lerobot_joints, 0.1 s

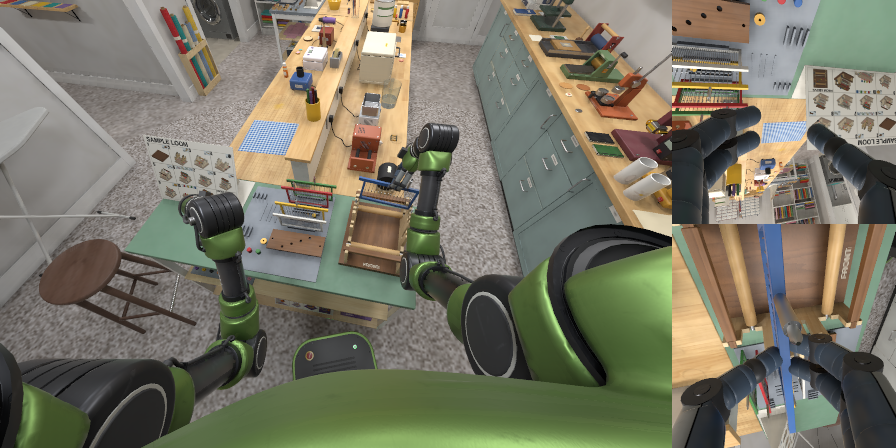R joints 16 24 110 10 -100 -163, 585 -301 305, -4 31 -95, -92 35 15, 1, tips 0 -9 144, 12 9 146, -12 10 146. L joints -10 6 141 -48 -100 -113, 516 246 377, 57 4 -82, 21 96 19, 38, tips 0 28 146, 12 -27 147, -12 -27 147. Torso joints 768. Base. Camera 102 -12 899, 51 -9 -85, -17 -99 0
{"right_j1.pos": 15.6, "right_j2.pos": 23.8, "right_j3.pos": 109.5, "right_j4.pos": 9.5, "right_j5.pos": -99.6, "right_j6.pos": -163.5, "right_grip.pos": 1, "right_thumb_x.pos": 0.0, "right_thumb_y.pos": -8.9, "right_thumb_z.pos": 144.3, "right_index_x.pos": 11.5, "right_index_y.pos": 9.3, "right_index_z.pos": 146.3, "right_middle_x.pos": -11.5, "right_middle_y.pos": 9.7, "right_middle_z.pos": 146.5, "left_j1.pos": -10.0, "left_j2.pos": 5.8, "left_j3.pos": 141.0, "left_j4.pos": -48.3, "left_j5.pos": -99.8, "left_j6.pos": -113.1, "left_grip.pos": 30, "left_thumb_x.pos": 0.0, "left_thumb_y.pos": 28.1, "left_thumb_z.pos": 145.7, "left_index_x.pos": 11.5, "left_index_y.pos": -26.9, "left_index_z.pos": 146.6, "left_middle_x.pos": -11.5, "left_middle_y.pos": -27.0, "left_middle_z.pos": 146.9, "t1.pos": 768.4, "forward.pos": 0.0, "left.pos": 0.0, "turn_left.pos": 0.0}

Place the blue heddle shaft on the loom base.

{"right_j1.pos": 15.2, "right_j2.pos": 22.9, "right_j3.pos": 108.8, "right_j4.pos": 8.6, "right_j5.pos": -98.1, "right_j6.pos": -163.9, "right_grip.pos": 0, "right_thumb_x.pos": 0.0, "right_thumb_y.pos": 19.2, "right_thumb_z.pos": 127.2, "right_index_x.pos": 11.5, "right_index_y.pos": -15.0, "right_index_z.pos": 133.2, "right_middle_x.pos": -11.5, "right_middle_y.pos": -15.4, "right_middle_z.pos": 133.2, "left_j1.pos": -10.0, "left_j2.pos": 5.8, "left_j3.pos": 141.0, "left_j4.pos": -48.3, "left_j5.pos": -99.8, "left_j6.pos": -113.1, "left_grip.pos": 30, "left_thumb_x.pos": 0.0, "left_thumb_y.pos": 28.0, "left_thumb_z.pos": 145.7, "left_index_x.pos": 11.5, "left_index_y.pos": -27.4, "left_index_z.pos": 146.4, "left_middle_x.pos": -11.5, "left_middle_y.pos": -27.8, "left_middle_z.pos": 146.6, "t1.pos": 768.4, "forward.pos": 0.0, "left.pos": 0.1, "turn_left.pos": 0.0}
